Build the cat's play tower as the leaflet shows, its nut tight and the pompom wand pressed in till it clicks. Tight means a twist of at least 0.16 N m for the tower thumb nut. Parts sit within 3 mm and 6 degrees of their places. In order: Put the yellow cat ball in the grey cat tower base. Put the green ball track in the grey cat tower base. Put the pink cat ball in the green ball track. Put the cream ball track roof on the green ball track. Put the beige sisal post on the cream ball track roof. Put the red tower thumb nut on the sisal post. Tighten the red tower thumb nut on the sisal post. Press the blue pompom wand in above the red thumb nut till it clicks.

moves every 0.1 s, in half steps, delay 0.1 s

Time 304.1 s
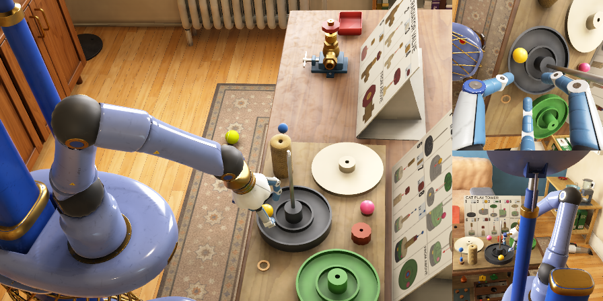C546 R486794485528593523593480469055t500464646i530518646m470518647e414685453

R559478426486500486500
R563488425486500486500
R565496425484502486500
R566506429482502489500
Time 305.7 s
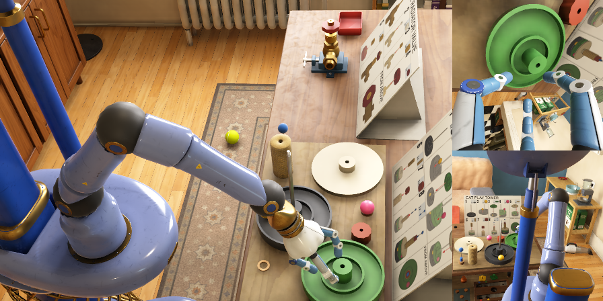C546 R518800448547588490586452480059t500463646i532519646m468519647e433694455

R529500528e484484515
R525518514500496500500e491488520
R515518506e487484520
Re477476518
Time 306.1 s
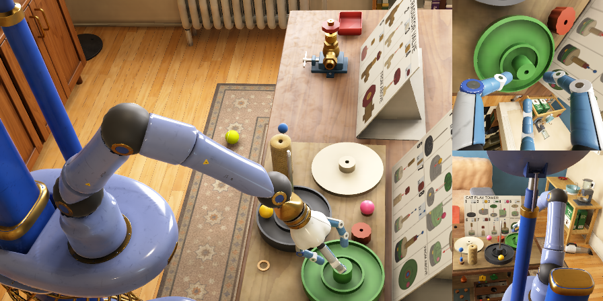C546 R523799453548587491586452484059t500463646i532519646m468519647e436695455

R504502499
hold
R506504499
R506516501
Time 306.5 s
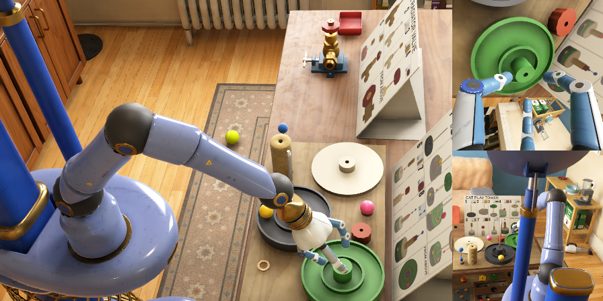C546 R523800453548587492586451484059t500463646i532519646m468519647e436696456

R509532503498500500500
R511540502
R512538500
R510532496
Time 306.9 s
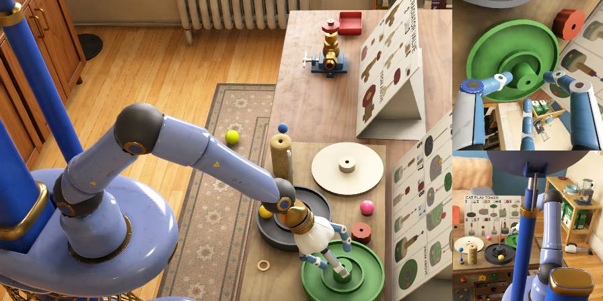C546 R524806454548587491586451484059t500463646i532519646m468519647e440698458

R510524496t500502500i498499500m503499500
R508516499t500508500i493496500m507496500
R506510499t500511500i490494500m510494500
R504506497t500511500i490494500m510494500
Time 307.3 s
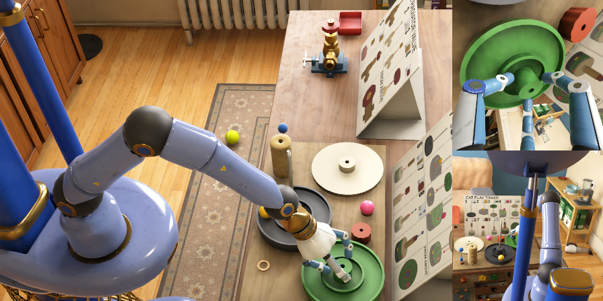C546 R526811454548587491586451484049t500468646i528517646m472517647e444701459

R504506497t500501500i498499500m503498499
R504508499t500505497i492495496m510494495
R506510499t500512495i484490492m518489491
Rt500514494i481489491m520488490
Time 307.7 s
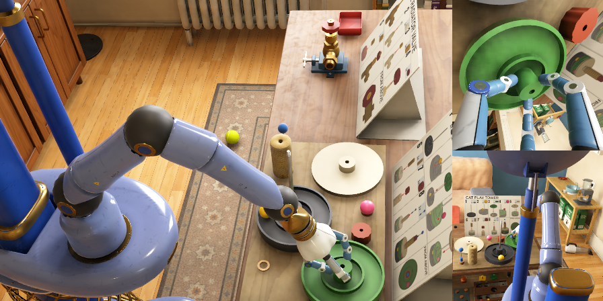C546 R525811454548587491586451484040t500473646i524514646m475515646e444701459

R504506497
hold
Rt500511496
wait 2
R504480499500498502500
R502452502
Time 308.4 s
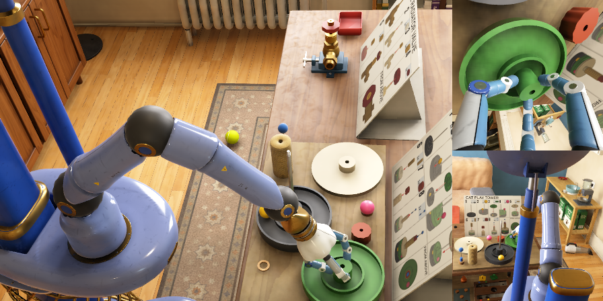C546 R525811454548587491586451484039t500474645i524514646m476515646e444701459

R501426504500496502500
R500414510500494502500
R498404512500496502500t500513495i482492492
R496400515500496502500
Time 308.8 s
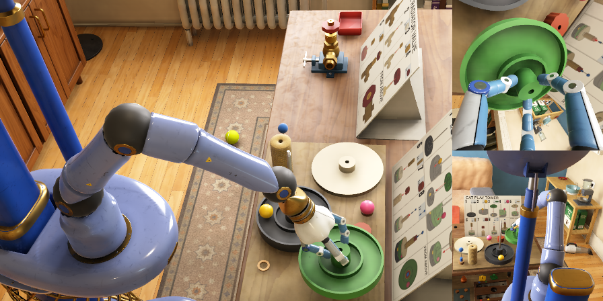C546 R524794456547588492587453487038t500473646i524512646m476514646e436695455

R497400519500496502500
R495402521502496502500e420452521
R494400525502496502500
R492402528501496504500
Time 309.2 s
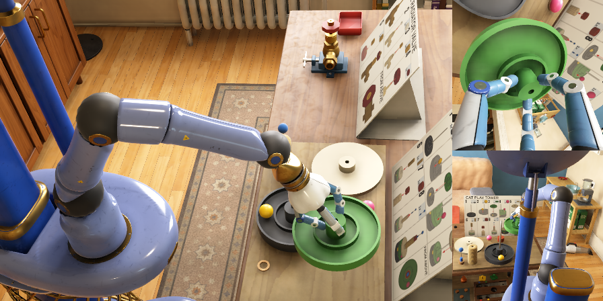C546 R522775459546588493588453489038t500473646i524513646m476514646e425688456

R491404534501494504500
R490406538
R485410545502496502500i481493492m519490492
R480414554502494502500
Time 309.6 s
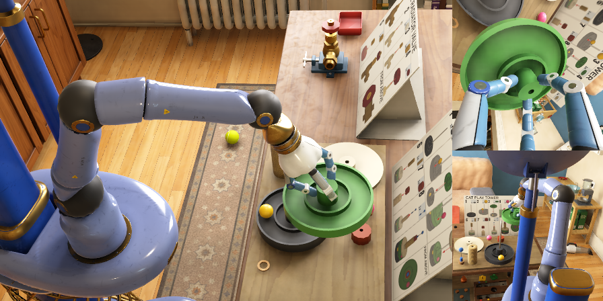C546 R519754466545589495589455491038t500473646i524513646m476514646e417683461

R473424563501492504500
R469436570501492504500
R464456577501492504500
R460476579501492504500
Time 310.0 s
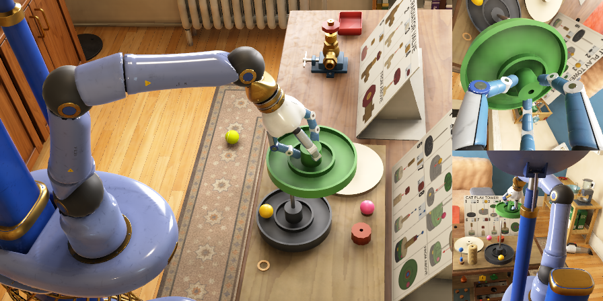C546 R511737481543590497590457496038t500474646i523513646m475514646e410680468

R461500571501492504500
R469518558500492502500
R482528537500492502500
R493530519501494504500
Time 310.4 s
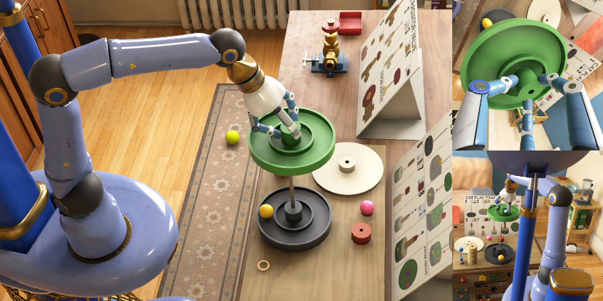C546 R502738496542591500591458502038t500474646i523513646m475514646e403677475

R499520508
hold
hold
hold
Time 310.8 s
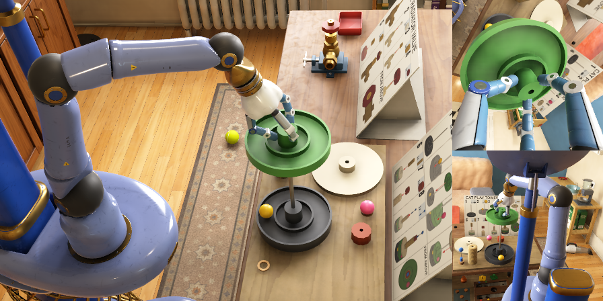C546 R500741497541591501591459503038t500474646i523513646m475514646e402677475

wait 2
R506502499
R504502499
R504502499
hold
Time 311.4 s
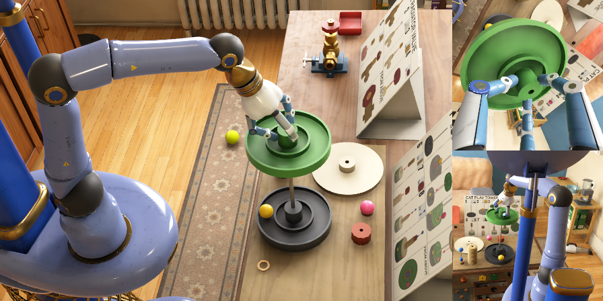C546 R500741497541591501591459503038t500474646i523513646m475514646e402677475

hold
R506502501
R504506501
R504508501502500498500
R504510501
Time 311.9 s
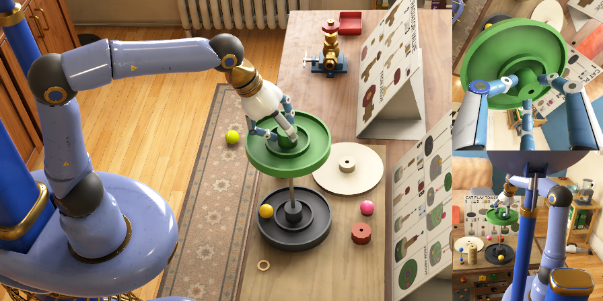C546 R500741497541591501591459503038t500474646i523513646m475514646e402677475

R505510503
R505512503
R505512503500500498500
R505510503
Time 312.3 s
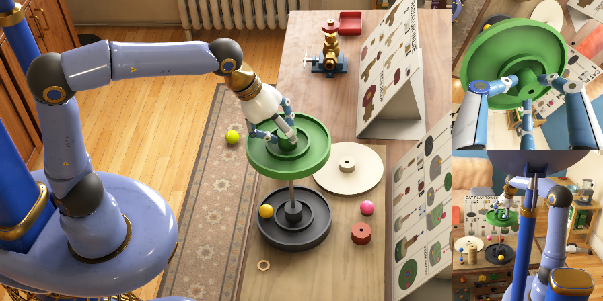C546 R500744498542591501591458503038t500474646i523513646m475514646e402677476

R504510501500500498500
R506512501i481494492m520491492
R506512501
R504512501
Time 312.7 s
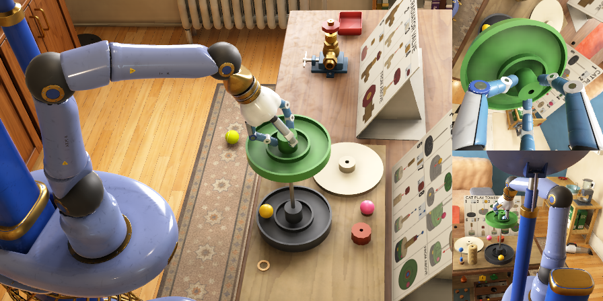C546 R500746498543590501590457503038t500474646i523513646m475514646e401677476

R504512501
R506512501
R506510501
R506510501
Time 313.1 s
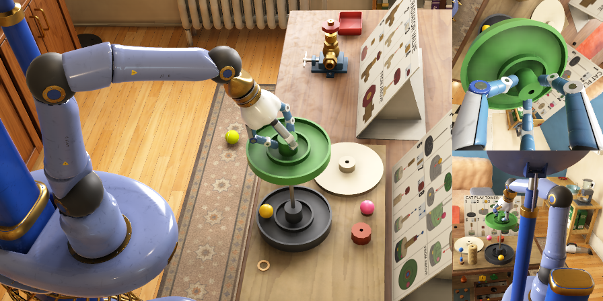C546 R500749498543590501590457503038t500474645i523514646m475514646e402677476

R504508501
R504506501
hold
hold
